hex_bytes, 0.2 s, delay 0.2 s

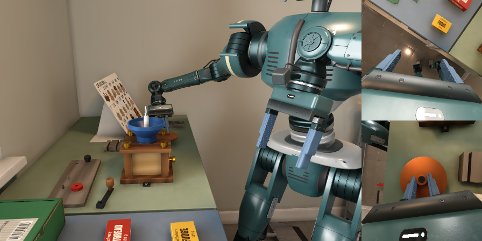R -76 389 1165, 18 82 -54, -95 0 -32, 27. L 197 212 513, -29 95 -12, -39 0 92, 102. Base. Camera 444, 0 28 96, 100 0 0

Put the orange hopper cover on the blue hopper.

9F584260E800800800D7F800800800800800800138800800800
